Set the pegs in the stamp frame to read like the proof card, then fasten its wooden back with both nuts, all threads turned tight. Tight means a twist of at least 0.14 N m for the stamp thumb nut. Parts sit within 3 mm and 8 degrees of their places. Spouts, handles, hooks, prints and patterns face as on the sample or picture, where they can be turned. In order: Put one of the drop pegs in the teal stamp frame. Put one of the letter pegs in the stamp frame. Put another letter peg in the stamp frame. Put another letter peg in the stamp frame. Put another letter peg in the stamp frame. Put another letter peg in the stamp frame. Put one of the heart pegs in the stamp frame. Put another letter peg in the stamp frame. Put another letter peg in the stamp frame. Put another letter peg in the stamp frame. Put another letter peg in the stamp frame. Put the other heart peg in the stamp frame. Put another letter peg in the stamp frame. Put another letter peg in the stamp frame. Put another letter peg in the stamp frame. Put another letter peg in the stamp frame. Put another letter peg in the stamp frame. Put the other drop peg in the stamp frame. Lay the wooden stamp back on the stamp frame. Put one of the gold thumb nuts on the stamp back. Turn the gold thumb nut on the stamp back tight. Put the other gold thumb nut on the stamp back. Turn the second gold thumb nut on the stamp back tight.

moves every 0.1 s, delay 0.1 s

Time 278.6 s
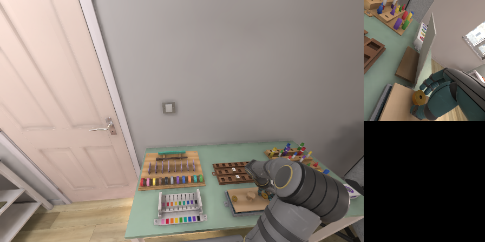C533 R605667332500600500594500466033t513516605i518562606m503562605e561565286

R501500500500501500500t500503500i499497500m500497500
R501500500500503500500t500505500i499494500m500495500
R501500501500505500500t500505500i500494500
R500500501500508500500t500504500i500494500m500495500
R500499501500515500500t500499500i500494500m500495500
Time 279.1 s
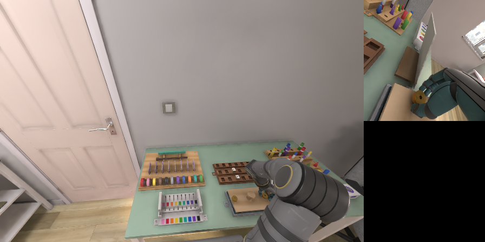C533 R605667332500600500594500465026t513520605i517558606m503558605e561565286

R500500500500522500500i500498500m500495500
R500500500500530500500m500495500
R500500500500535500500i500500499m500495500
R500500500499539500500t501506499i500495499m500499499
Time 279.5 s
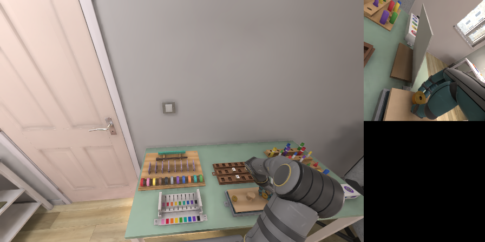C533 R605667332500600500585500447023t512518605i518555606m503553606e563567288

R500500501499538500500t501513497i500490497m501497498
R499500501499528500500t502520495i499487496m501495497
R500500501500516500500t503520494i499487495
Ri499486496m500493498
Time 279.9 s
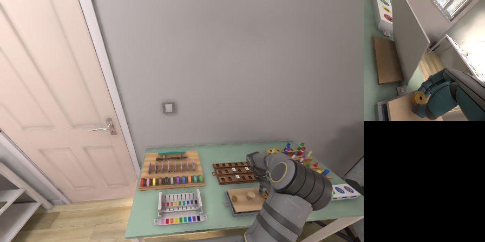C533 R605667332500600500555500416020t511521604i518553605m504553605e567573294

hold
Rt505519495
Ri499486495m500494497
R500500500500512500500
R500500500500533500500
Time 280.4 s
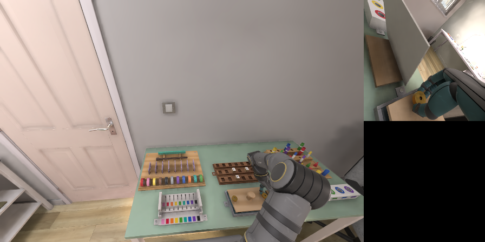C533 R605667332500600500552500415019t511521604i519553606m503552605e567573294

R499500500500553500500
R499500501500565500500
R499500501500558500500
R500500501500539500500t506520494m501495498
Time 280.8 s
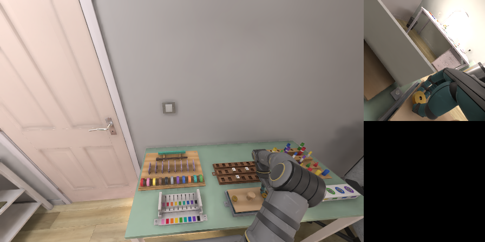C533 R605667331500600500511500401019t511521604i519553606m503552605e571579297

hold
R500500500500507500500
R501500500
hold
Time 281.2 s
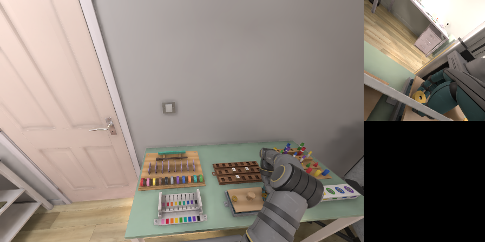C533 R605667332500600500477500403019t512521604i519553606m503552605e574583298

Rt504515496i498489496m500496498
Rt501505499i499496499m500499500
Rt500499500i500501500m500501500
R500500500500498500500t500499500i501501500m500501500
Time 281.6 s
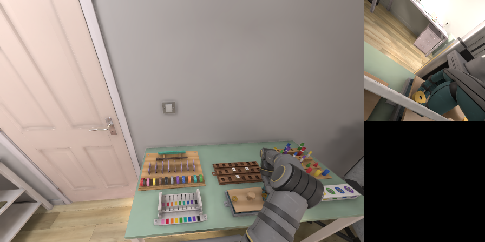C533 R605667331500600500477500403021t511520604i519554606m503553605e574583298

R500500501500495500500t500499500i501502500m500502500
R500500501500486500500t501498500i500502500m500502500
R500500500500475500500t501495500i500507500m500507500
R500500500500457500500i499507500m500508500
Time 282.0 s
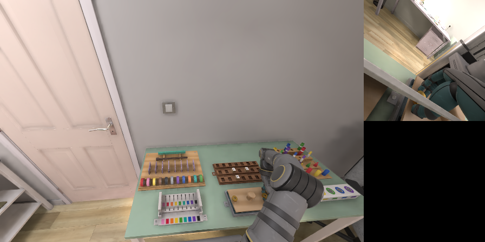C533 R605667332500600500484500401025t512518604i519556606m503555605e574582298

R500499500500442500500t501498500
R500499501500431500500t500501500m500503500
R500499501500426500500t500501500
R500499501499425500500t500501500i499500499
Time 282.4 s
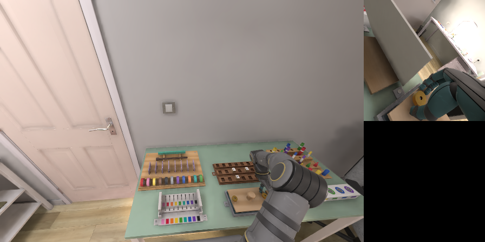C533 R605667332500600501553501415034t512516605i518563606m503563605e567573294

R499499501499428500500
R498499500499447500500
R498500500
hold
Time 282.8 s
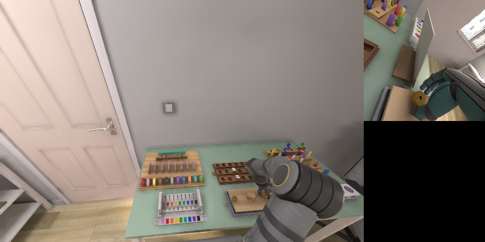C533 R605667332500600500593500464034t512516604i518563605m503563605e561565286

hold
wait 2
R501500501500501500500t500505500i500496500m500495500
R501500501500502500500
R501500501500505500500t500505500i500496500m500495500
